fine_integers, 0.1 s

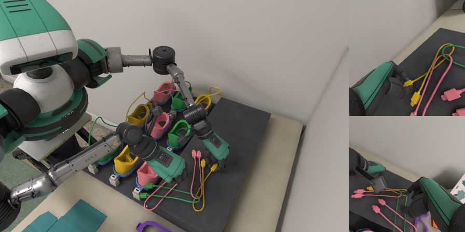R 591 4 118, 1 28 -96, 100 -2 0, 17, tips 15 25 124, 15 69 125, 7 43 74, -10 40 66, -22 39 59. L 662 152 15, 0 0 -100, -99 12 0, 3, tips 15 -34 125, 16 -61 126, 6 -44 73, -10 -40 65, -21 -39 59. Base. Camera 790 -369 740, -36 64 -67, 87 49 0
59060,417,11774,-20886,-20540,-3009,1657,1496,2451,12437,1508,6898,12534,654,4318,7378,-1024,4025,6625,-2164,3877,5914,66181,15151,1516,-20871,23444,26,331,1500,-3415,12454,1551,-6108,12564,646,-4384,7317,-969,-4032,6508,-2139,-3932,5870,0,0,0

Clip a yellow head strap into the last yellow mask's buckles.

59078,421,11769,-20885,-20540,-3007,1656,1498,2373,12444,1492,6859,12530,647,4339,7352,-1029,4029,6599,-2088,3958,5852,66137,15138,1328,-20878,23460,68,58,1601,-4542,12080,1733,-4936,12173,646,-4384,7017,-969,-4032,6208,-2027,-3928,5659,2,1,-1
